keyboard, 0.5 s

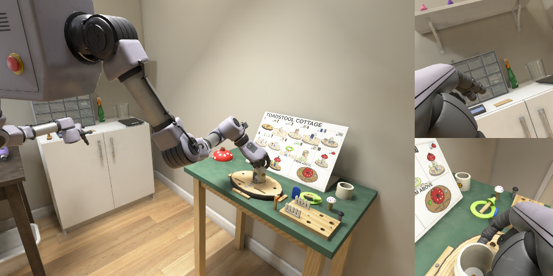R 232 427 879, 26 90 34, 74 5 -67, 29, tips 14 16 124, 23 75 125, 5 45 63, -12 43 56, -28 40 51. L -734 420 1258, -7 70 71, 50 64 -59, 96, tips 15 12 123, 26 -105 124, 5 -106 125, -16 -106 122, -40 -102 103. Base. Camera 528, 0 33 95, 100 -1 0

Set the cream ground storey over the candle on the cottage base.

R> f10 x15
